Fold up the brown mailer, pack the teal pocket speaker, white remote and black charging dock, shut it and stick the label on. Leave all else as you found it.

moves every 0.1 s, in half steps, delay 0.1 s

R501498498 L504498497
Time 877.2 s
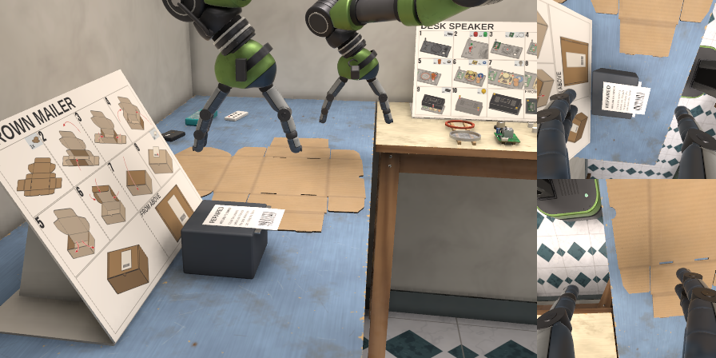C521 R549587578500600500401500513126t500425646i512574647m488574647e594510524 L491568468500600500599500487126t500575645i512426647m488426647e544486428

Lt500502499i500498499m500498499
Lt500510495i500490495m500490495
Lt500520488i500480489m500480489
Lt500523484i500476485m500476485
Lt500518486i500481486m500481486
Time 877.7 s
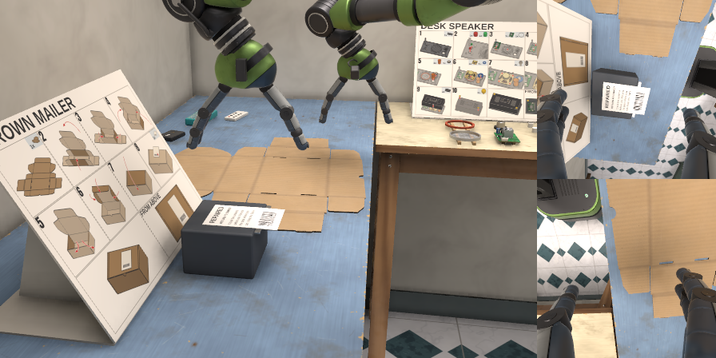C521 R549587578500600500401500513126t500425646i512574647m488574647e593510524 L491568468500600500599500487126t500596632i512405635m488405635e544486428

hold
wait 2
Li500499499m500499499
Rt500498499i500503499m500503499
Rt500490495i500510495m500510495
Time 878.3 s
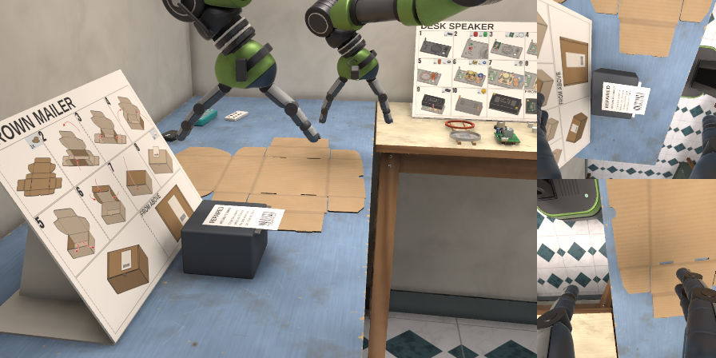C521 R549587578500600500401500513126t500425645i512574647m488574647e593510524 L491568468500600500599500487126t500601628i512399629m488399629e544486428

Rt500480488i500520489m500520489
Rt500476484i500524485m500524485
Rt500481486i500519486m500519486
hold
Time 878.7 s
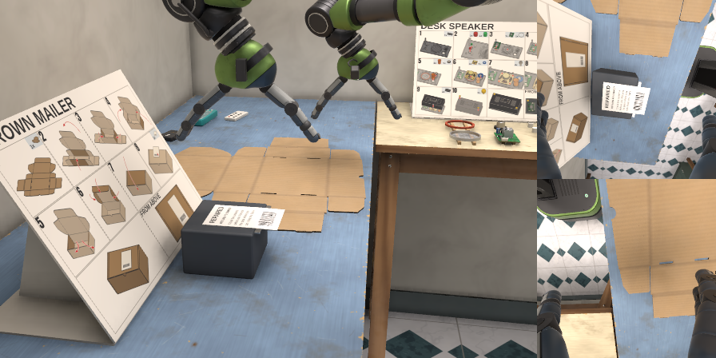C521 R549587578500600500401500513126t500401630i512598633m488598633e593510524 L491568468500600500599500487126t500601628i512399629m488399629e544486428

Rt500496496
hold
hold
R493500505504498505500 L491500504503498506500
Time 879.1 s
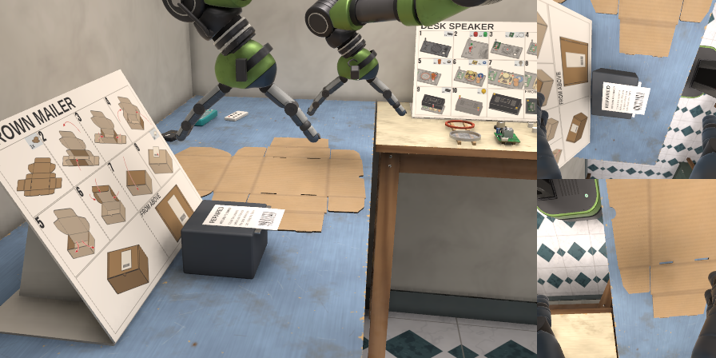C521 R549587578500600500401500513126t500397627i512601630m488601630e593510524 L491568468500600500599500487126t500602628i512399629m488399629e544486428

R478504520511492513500t500501501i500499501m500499501 L472506514509494516500
R468504513518494521500t500510507i500490506m500490506 L468508517513492527500
R469496486522500527500t500513509i500487508m500487508 L483504507516492534500
R473488454524510531500t500512508i500488508m500488508 L507500495514490537500
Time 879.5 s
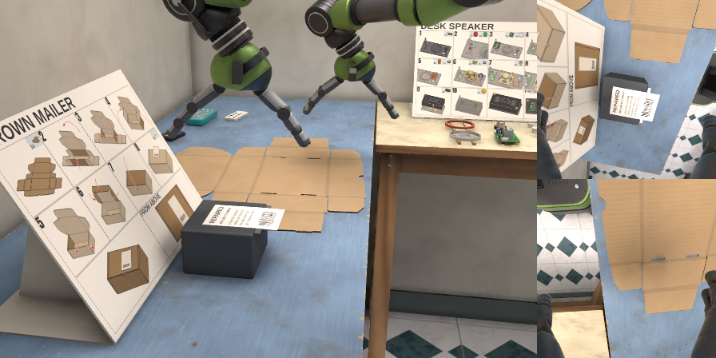C521 R544588580491599507401490510126t500405632i512593635m488593635e595511522 L486570471489599505599512491126t500602628i512399629m488399629e547489426

R471480426525516534500t500510507i500489507m500489507 L528492481512484538500
R468476411523520537500t500510507i500492506m500492506 L543486471505476537500
R463474399520524538500t500509504i500493503m500493503 L554482463499468531500
R458472392515526540500t500503502i500496502m500496502 L560480460493460526500
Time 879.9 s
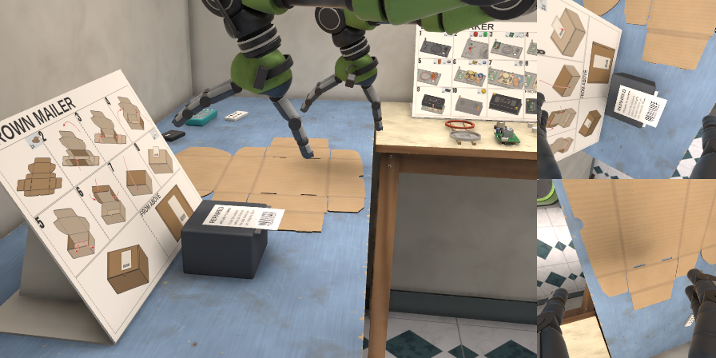C521 R537584565472593525407467519126t500418641i512581642m488581642e607515509 L492568466466594506594533506126t500602628i512399629m488399629e565504416

R453472384509530539500t500504502i500496502m500496502 L564480457490456519500
R450470381503532540500t500515506i500488505m500488505 L564480457490454515500
R449468375497532539500t500501501i500499501m500499501 L565480455490452510500
R448468372494534537500t500499501i500500501m500500501 L565480455490452510500
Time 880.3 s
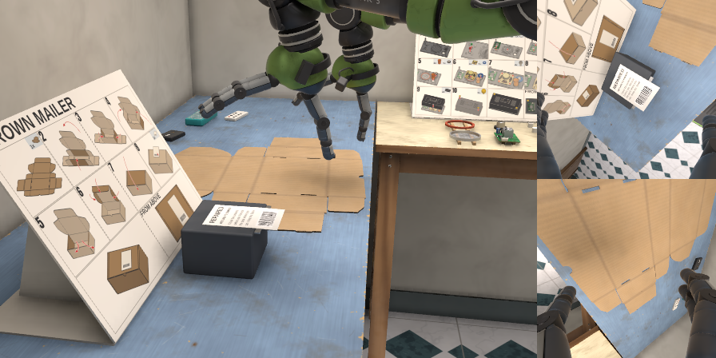C521 R528579547458584534421448533126t500424644i512576645m488576645e617516502 L502564459459591490586542527126t500602628i512399629m488399629e579511410

R448468372487534534500t500494498i500504499m500504499 L566480453491452509500
R448468372481536531500 L565480455490452506500
R448468377479536527500 L563480454491450504500
R449468380474538523500 L561480458491450504500
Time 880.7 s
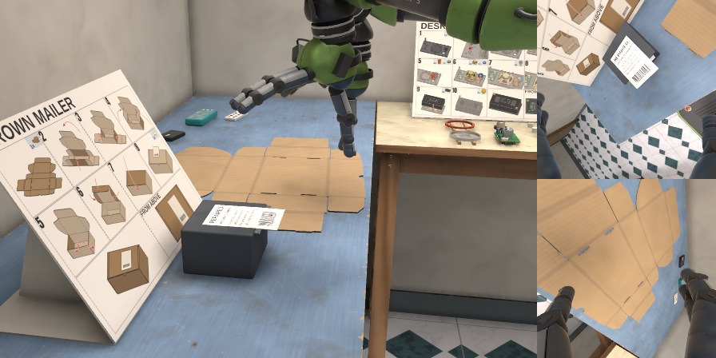C521 R520575529452580536438440550126t500421643i512578644m488578644e621516501 L511561452460588476576547545126t500602628i512399629m488399629e588514404

R448470384472538519500 L561480458493450505500
R449470387469538515500 L561480458493450505500
R451472392468536513500 L559480457494450503500
R453472396468536510500 L558480459494450503500
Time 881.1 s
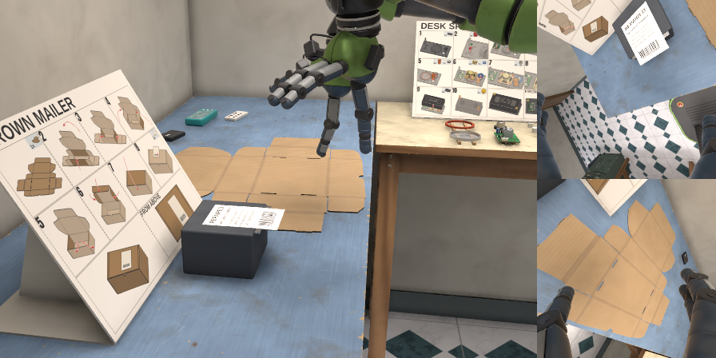C521 R512570510452581535457444570126t500420643i512578644m488578644e617516501 L521558445466586462559551562126t500602628i512399629m488399629e595515400

R453472400465536506500 L557482458495450502500
R454472403465538502500 L556482459496450503500
R457474407465536497500 L555482461496450503500
R459474408466536496500 L553482460496450503500
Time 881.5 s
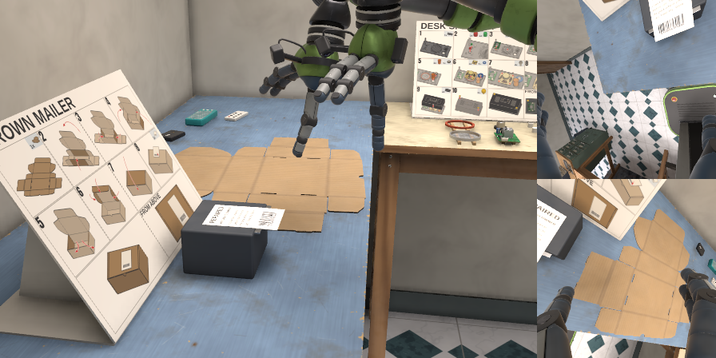C521 R504566495457586529475458587126t500420643i512578644m488578644e609516501 L530555438477585452539553575126t500602628i512399629m488399629e600516395

R461474411465536493500 L552482462497450501500
R462474414464536490500 L552484462497450501500
R462474418466534487500 L551482464499450502500
R463476421467534485500 L549484463499450502500
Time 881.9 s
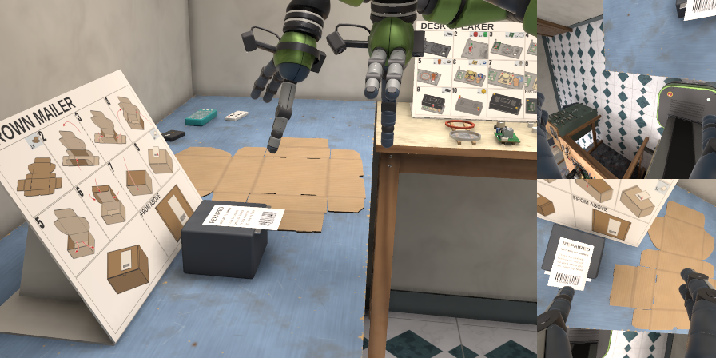C521 R496562479468593519495478598126t500420643i512578644m488578644e600514499 L539552430493584446513554583126t500602628i512399629m488399629e604516392

R463476421467534480500 L547484464499450502500
R467478426469532481500 L547484464499450502500
R471480439474526481500 L546484465500450500500
R481486456481520485500 L545484467500452500500
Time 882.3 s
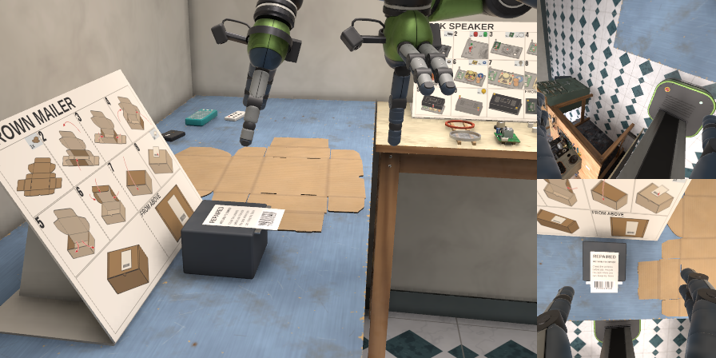C521 R491559467481598508510494599126t500420643i512578644m488578644e589511496 L547550424508584446489554583126t500602628i512399629m488399629e609516388

R489490474 L537486472500458500500
L529490479500468500500
hold
hold
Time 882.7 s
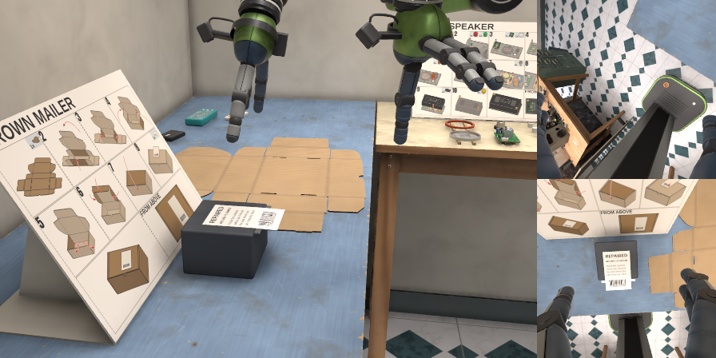C521 R490558465484599505514497599126t500420643i512578644m488578644e586510495 L551548421516584448475554580126t500602628i512399629m488399629e612515385

hold
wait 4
R504498500 L504498500
hold
hold
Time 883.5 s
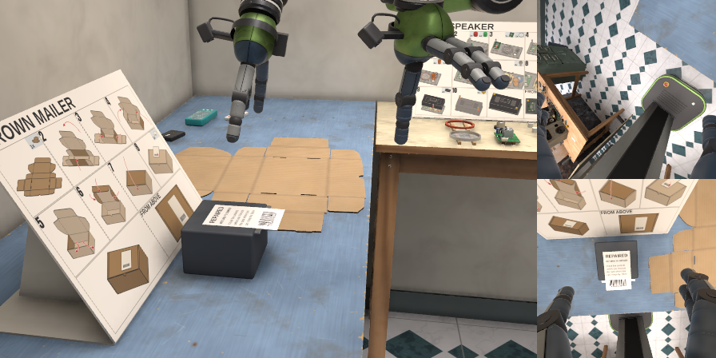C521 R490558465484599505514497599126t500420643i512578644m488578644e586510495 L551548421517584448474554580126t500602628i512399629m488399629e613515385

hold
hold
B500497500
B500490500
B501480501
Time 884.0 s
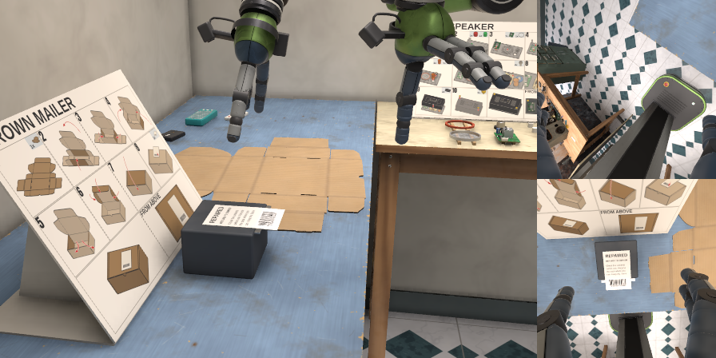C521 R490558465484599505514497599126t500420643i512578644m488578644e587510497 L551548421517584449474554580126t500602628i512399629m488399629e613515387

B501471501
L503498511 B501462501
B501454501
B502447502
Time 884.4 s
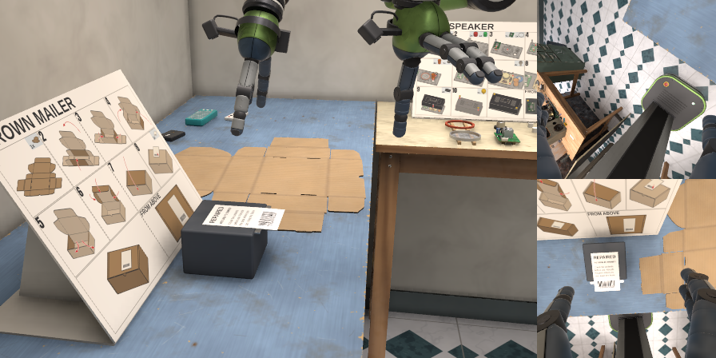C521 R491558478484599505513497599126t500420643i512578644m488578644e588510512 L553548435517584449474554580126t500602628i512399629m488399629e614515402

B502442502
B502437502
B501434502
B501433502
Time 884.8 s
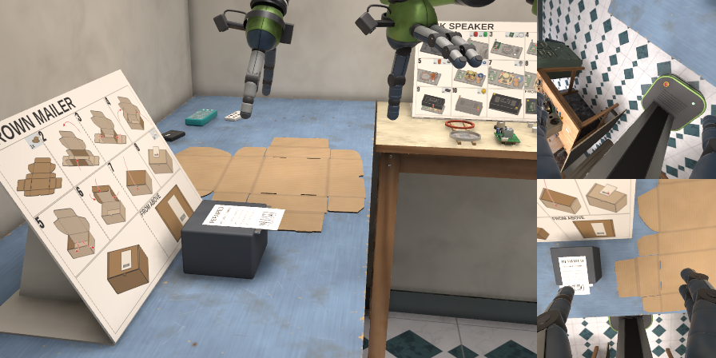C521 R494558503484599505513497599126t500420643i512578644m488578644e590510538 L555548460517584449474554580126t500602628i512399629m488399629e617515428

B502433502
B502434502
B502437502
B501441501
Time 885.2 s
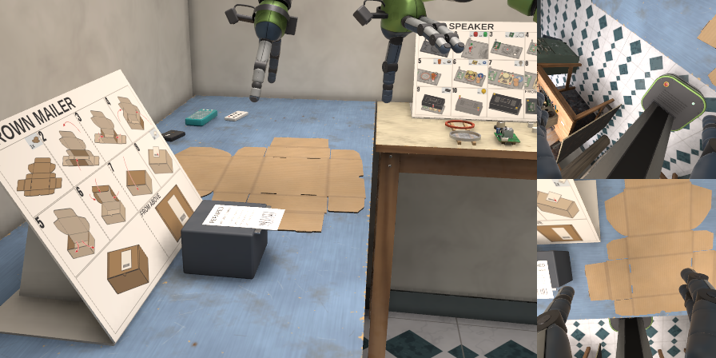C521 R497558534483599505512497599126t500420643i512578644m488578644e592510566 L559548491518584449473554580126t500602628i512399629m488399629e620515456

B502446501
B501452502
B501460502
B501469501
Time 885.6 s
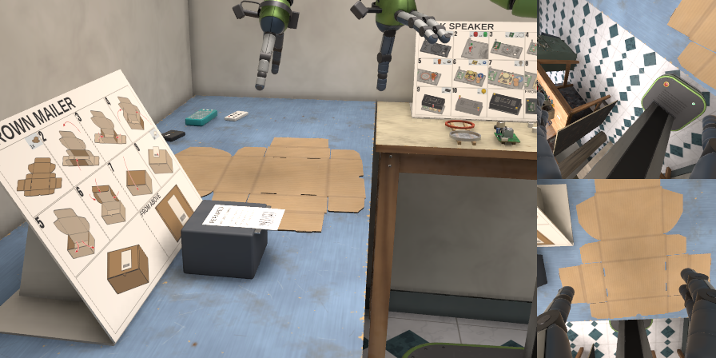C521 R498558552483599504512498599126t500420643i512578644m488578644e594510586 L560548510518584448473555579126t500602628i512399629m488399629e622515476

L503500495500498500500 B501478500
B500487500
L501500494
hold
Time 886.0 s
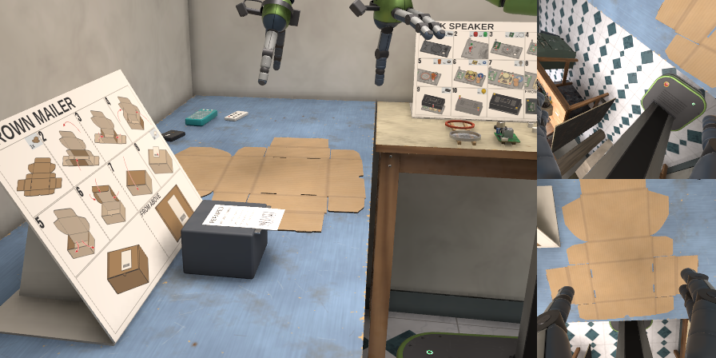C521 R499558560483599504512498599126t500420643i512578644m488578644e594510592 L561548518518584448472555579126t500602628i512399629m488399629e623515483

hold
hold
hold
hold
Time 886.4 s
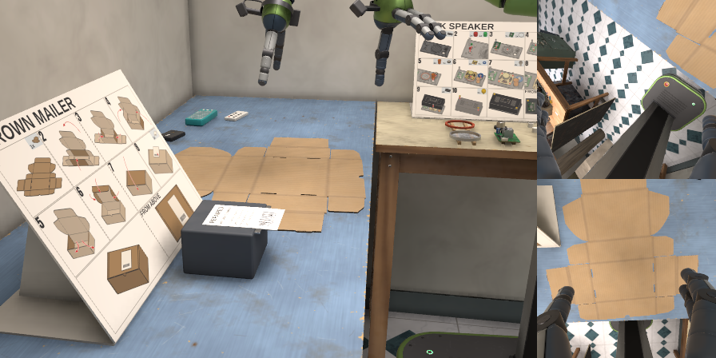C521 R499558559483599505512497599126t500420643i512578644m488578644e594510592 L561548517518584449472554579126t500602628i512399629m488399629e623515483

R503500504 L503502504
R502510501e498512499 L502510501e499512502
R503526499e498528499 L503526499e499528502
R504544497e498544499 L504544497e500544500
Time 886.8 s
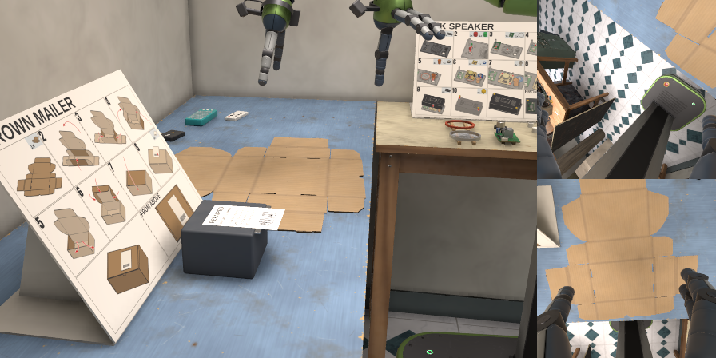C521 R499560560483599505512497599126t500420643i512578644m488578644e594512592 L561550518518584449472555579126t500602628i512399629m488399629e623517483

R503560499e500552500 L503560499e501552498
R502566501e500554500 L502566501e503554499
R502562501e498554499 L502562501e500554500
R502554501e498554499 L502556501e500554500
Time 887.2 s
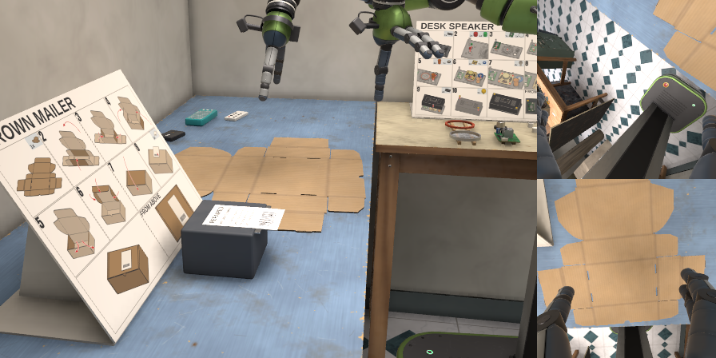C521 R499570560484599505512497599126t500420643i512578644m488578644e595520592 L561560517518584449472555579126t500602628i512399629m488399629e623525482

R503552499e498554499 L503554499e499554502
R503550499e498554499 L503552499e499554502
R503552499e498554499 L503552499e499554502
R500550500e498554499 L502550501e499554502
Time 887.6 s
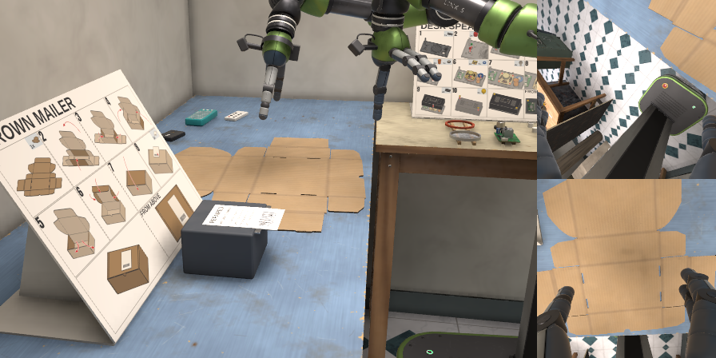C521 R499578560484599505512497599126t500420643i512578644m488578644e595529592 L561569517518584449472555579126t500602628i512399629m488399629e623534482

R500542500e497554501 L502544501e496556503
R502528501e496542500 L502528501e495544504
hold
hold
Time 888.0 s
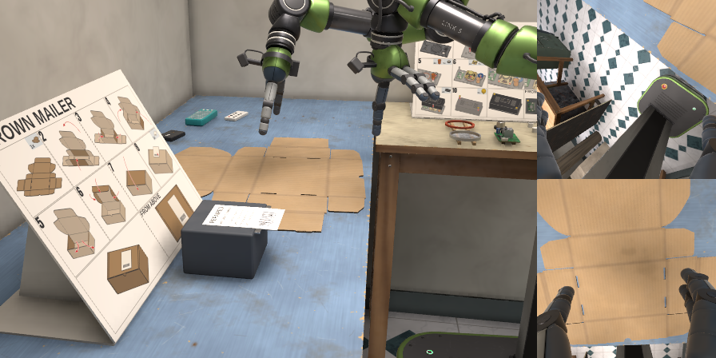C521 R499584560483599505512497599126t500420643i512578644m488578644e594537592 L561574517518584449472555579126t500602628i512399629m488399629e623542483

hold
R503504499 L503504499
R502518501 L502512501
R503536504 L503524504
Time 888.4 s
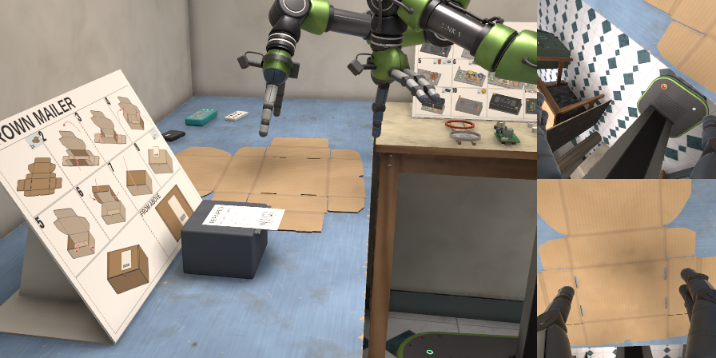C521 R499585560483599505512497599126t500420643i512578644m488578644e594537592 L561575517518584449472555579126t500602628i512399629m488399629e623542483

R502564508 L503542506
R503584511 L503556506
R505600512 L505566507
R505600512499500502500 L504570509
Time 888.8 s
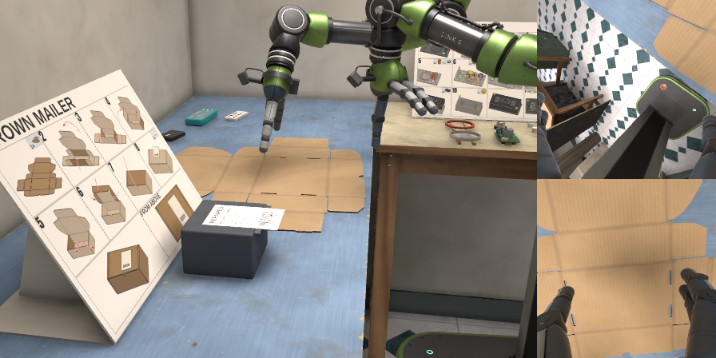C521 R499597561484599505512497599126t500420643i512578644m488578644e595537593 L561583518519584448472555579126t500602628i512399629m488399629e624542482

R504582509 L504570509
R504558505 L504568509
R504540502 L503560506
R504532502 L503552504
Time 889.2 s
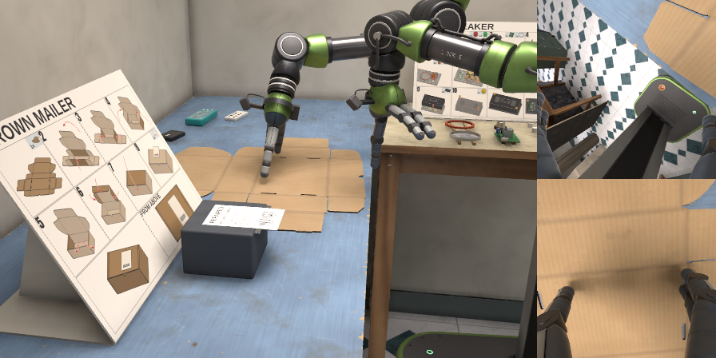C521 R499610562483598504512498599126t500420643i512578644m488578644e594537593 L562595520519584448472555579126t500602628i512399629m488399629e624542481

R502530501 L502544501
R502526501 L500538500
R502524501 L488526501
L476516503
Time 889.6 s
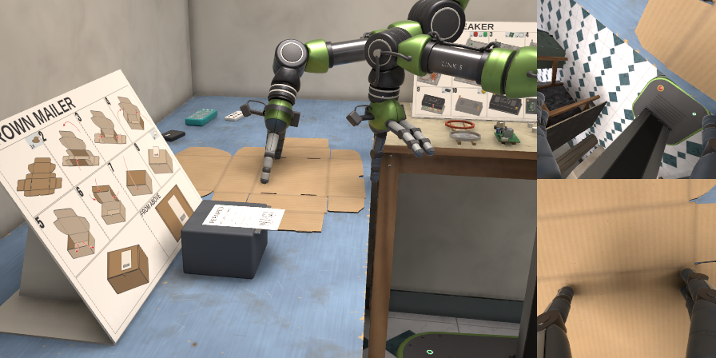C521 R499611562482598504512498599126t500420643i512578644m488580643e593536593 L561601520518584448472555579126t500602628i512399629m488399629e624542481

L473506504
Rt500501501i500499501m500498501 L478504502
Rt500504502i500496502m500495502 Lt500502498
Rt500508504i500493503m500492504
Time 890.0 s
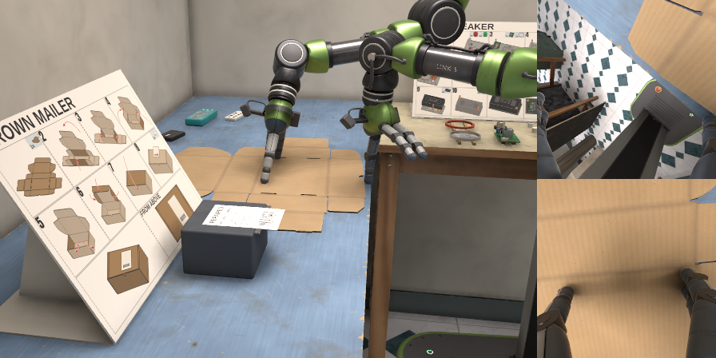C521 R499611562482598503512499599126t500420643i512576646m488580643e593536593 L559601521518584450473554580126t500601628i512399629m488399629e622542483

Rt500507503i500495501m500492503 Lt500503498
Rt500505502i500499500m500494503 Lt500504497
Rt500504502i500501499m500495502
Rt500503501i500502499
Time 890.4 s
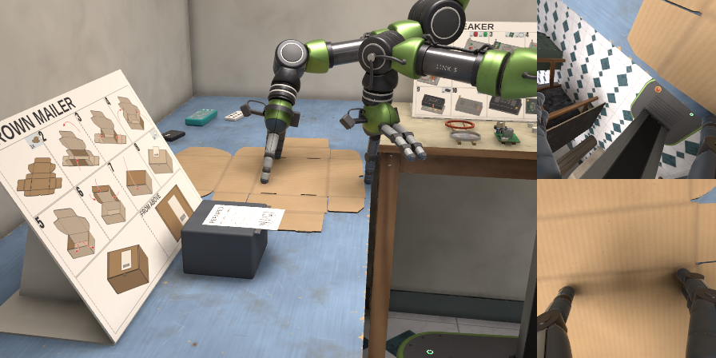C521 R499611562482598503511499599126t500421643i512574646m488581643e593536593 L559601520518584450473554580126t500602628i512399629m488399629e622542483

Rt500502501i500503499m500496502 L502502501t500503496
Rt500501501 L516502500t500504496
Rm500497502
Rt500502501m500496502 L500504500
Rt500506503i500497501m500493503 L486504501
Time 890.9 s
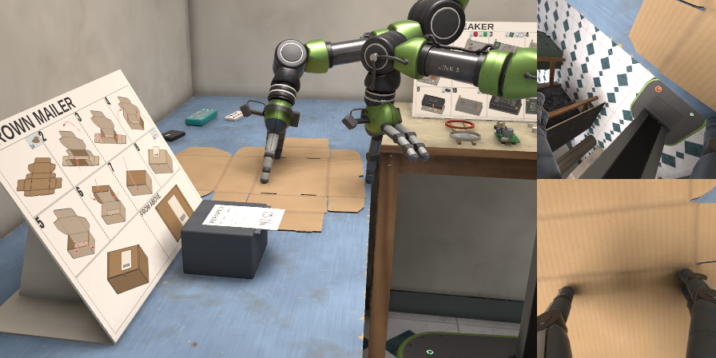C521 R499611562483598503512499599126t500420643i512577645m488580643e593536593 L561602520518584449472554580126t500606624i512399629m488399629e623542482

Rt500505502i500498501m500494503 L481502501t500499500
Rm500495503 L486502501t500499501
Rt500503501m500495502 Lt500499500
Ri500501499m500496502 L492504498497496505500
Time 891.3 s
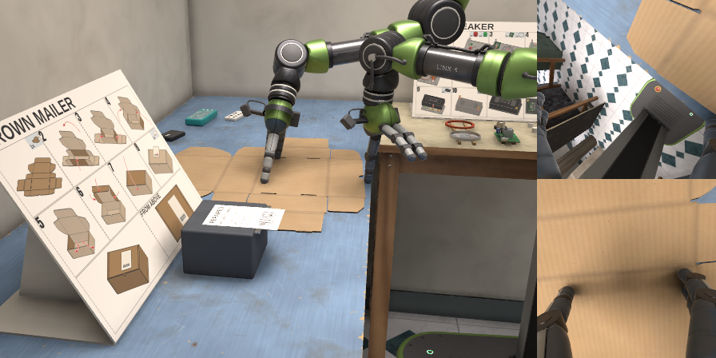C521 R499611562482598503512499599126t500421643i512575646m488580643e593536593 L559602521518585450474553580126t500604626i512399629m488399629e622542483

Rt500502501i500502499 L497504496499496515500
Rt500502501m500497502 L503506495498496524500
Rt500501501 L507508495499496531500
Rt500503502m500496502 L506508497500496534500t500505496
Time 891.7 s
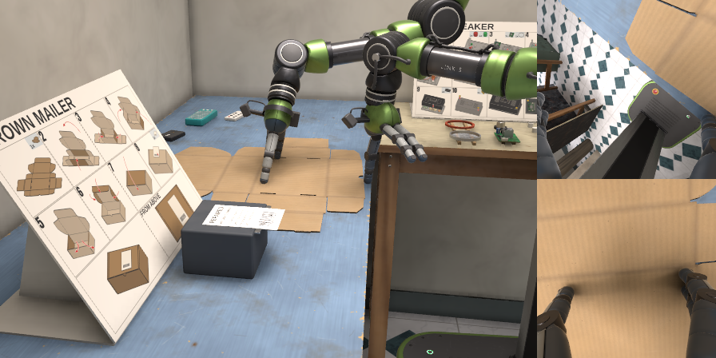C521 R499611562483598504512499599126t500420643i512577645m488580643e593536593 L559602521511586451469550581126t500600629i512399629m488399629e626541479

Rt500506503i500497501m500494503 L506508497502496535500t500506495
Rt500509504i500495502m500492503 L503506499502496535500t500506495
Rt500506503i500497502m500494503 L500504500502496535500t500505495
Rt500504502i500501500m500495502 L496502503503496533500t500505495
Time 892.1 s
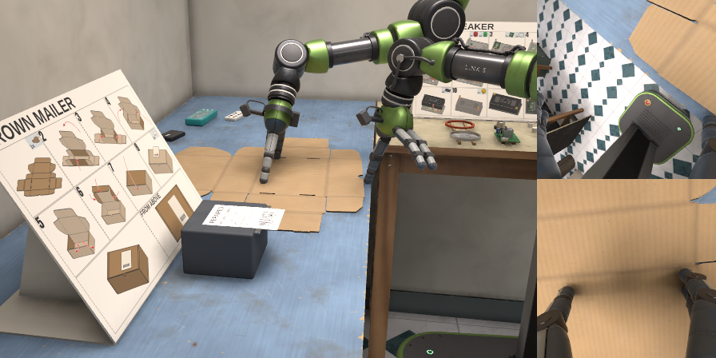C521 R499611562482598503512499599126t500421643i512574646m488580643e593536593 L561604520493587451460542581126t500602628i512399629m488399629e631539471

Rt500503501 L495498504504496531500t500506495
Rt500502501i500502499m500496502 L493496505506496528500t500506494
Rt500502501i500502499 L488492505505496525500
Rt500502501m500496502 L484488505505496521500
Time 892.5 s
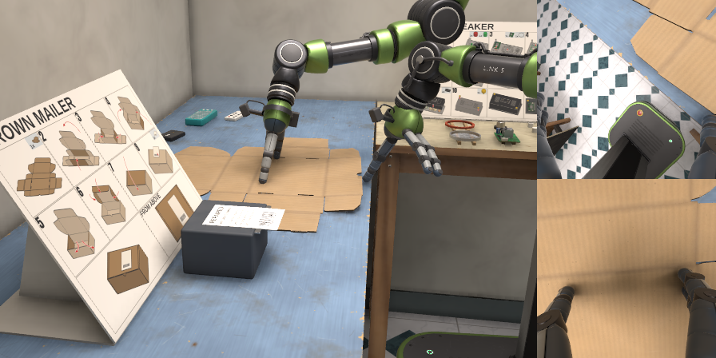C521 R499611562482598503512499599126t500420643i512576645m488581643e593536593 L561604520481586453455535582126t500601628i512399629m488399629e633537465

Rt500502501m500497502 L481484506504494518500t500507493
R510522503t500502501 L484484500502496510500t500503497
L481480501501498503500t500501499
Ri500501499 L477478501500500496500
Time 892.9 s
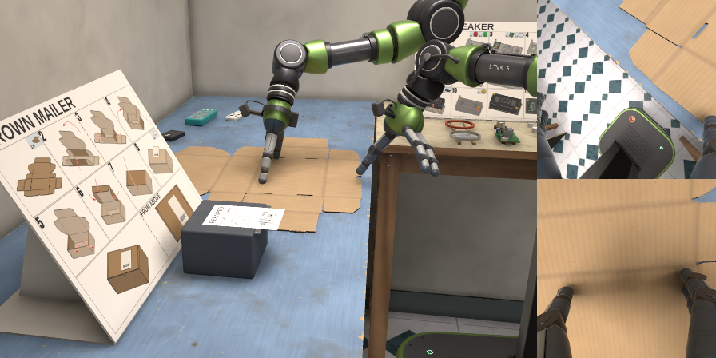C521 R498611562482598503512499599126t500419642i512577645m488581643e593536593 L558601520475585454451530582126t500602627i512399629m488399629e633537465

Rt500502501 L471478503498500490500
L469480504499500488500t500501499
Rt500503501 L466482504
Rt500505502i500498501m500494502 L463486501504504497500
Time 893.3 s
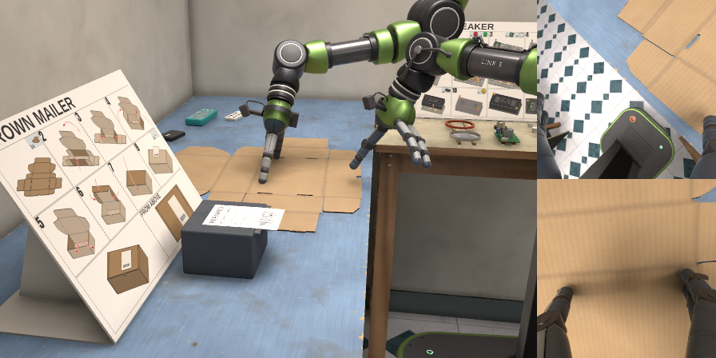C521 R498611562482598503512499599126t500419642i512577644m488581643e593536593 L554598521479586453452533582126t500602627i512399629m488399629e632539470

Rt500507503i500496502m500492503 L454492498515510506500
Rt500511505i500494503m500490504 L444496495519512508500
Rt500517507i500488505m500484507 L434496496
Rt500514506i500490504m500486506 L427500502509504505500
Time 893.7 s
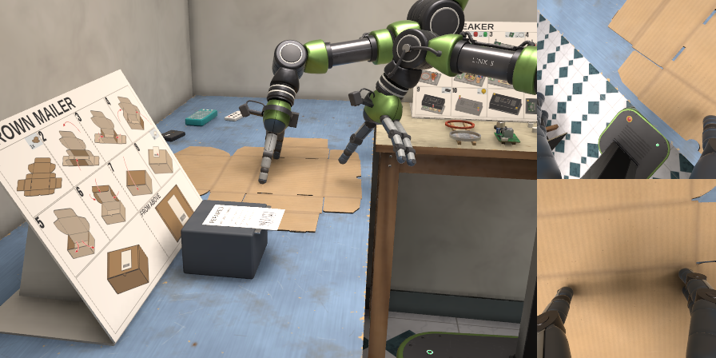C521 R499611562482598503512499599126t500420643i512575646m488581643e593536593 L545597521476589462456525586126t500602627i512399629m488399629e634539474

Rt500511505i500493503m500488505 L424508507
Rt500508503i500496501m500490504 L426522508
Rt500506503i500497501m500492504 L433534507
Rt500505502i500498500m500493503 L445540505
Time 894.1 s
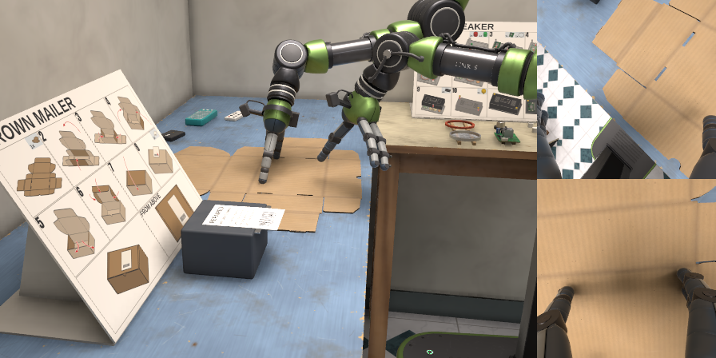C521 R499611562482598503512499599126t500420643i512574646m488581643e593536593 L534599522475589463456523587126t500602627i512399629m488399629e627541481

Rt500504502i500499501m500494503 L460540503
L476532503
Rt500504502i500500501 L487518502
Rt500503502m500495503
